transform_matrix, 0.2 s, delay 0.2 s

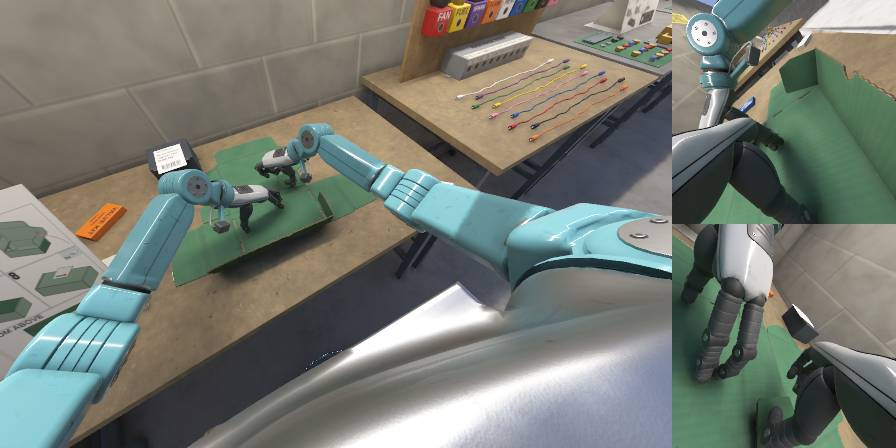R 675 -107 21, 18 10 -98, 64 75 19, 29, tips 16 16 107, 16 77 107, 6 44 74. L 567 -27 15, 2 -2 -100, -34 94 -2, 96, tips 16 9 122, 21 -106 124, 4 -106 125. Base. Head -28 56. Camera 147 -33 523, 49 -26 -83, -47 -88 0
right matrix: -0.748 0.638 0.183 0.675 0.659 0.746 0.097 -0.107 -0.075 0.193 -0.978 0.021; gripper: 0.029; thumb: 0.016 0.016 0.107; index: 0.016 0.077 0.107; middle: 0.006 0.044 0.074
left matrix: -0.942 -0.335 0.018 0.567 -0.336 0.942 -0.018 -0.027 -0.011 -0.023 -1.000 0.015; gripper: 0.096; thumb: 0.016 0.009 0.122; index: 0.021 -0.106 0.124; middle: 0.004 -0.106 0.125
base: 0.000 0.000 0.000
head: -0.488 0.978

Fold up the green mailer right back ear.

right matrix: -0.754 0.631 0.182 0.676 0.653 0.751 0.099 -0.111 -0.074 0.193 -0.978 0.026; gripper: 0.030; thumb: 0.016 0.015 0.107; index: 0.016 0.078 0.107
left matrix: -0.941 -0.340 -0.003 0.563 -0.340 0.941 0.000 -0.023 0.003 0.001 -1.000 -0.003; gripper: 0.095; thumb: 0.017 0.007 0.123; middle: 0.003 -0.107 0.127
base: 0.000 0.000 0.001
